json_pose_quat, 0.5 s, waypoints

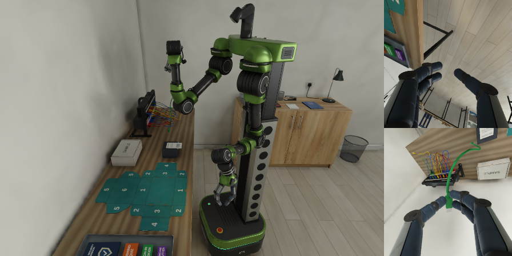R 420 -244 1420, 19 -59 -79, 52 74 -43, 6, tips 0 -11 145, 12 11 147, -12 14 147. L 281 428 899, 33 34 -88, -94 6 -33, 22, tips 0 20 146, 12 -19 147, -12 -19 147. Base. Camera 602 1123 1706, -21 -86 -46, -97 24 -1
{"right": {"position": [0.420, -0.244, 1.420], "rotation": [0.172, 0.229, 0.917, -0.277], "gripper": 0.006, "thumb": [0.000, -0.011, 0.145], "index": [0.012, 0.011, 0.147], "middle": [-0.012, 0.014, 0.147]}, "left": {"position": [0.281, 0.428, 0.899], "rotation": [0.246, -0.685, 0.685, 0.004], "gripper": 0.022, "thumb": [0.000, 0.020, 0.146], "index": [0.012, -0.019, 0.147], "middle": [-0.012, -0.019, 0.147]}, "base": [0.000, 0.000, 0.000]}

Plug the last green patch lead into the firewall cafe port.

{"right": {"position": [0.368, -0.366, 1.420], "rotation": [0.198, 0.310, 0.884, -0.290], "gripper": 0.000, "thumb": [0.000, 0.005, 0.138], "index": [0.012, 0.000, 0.141], "middle": [-0.012, 0.000, 0.141]}, "left": {"rotation": [0.247, -0.685, 0.685, 0.005]}}
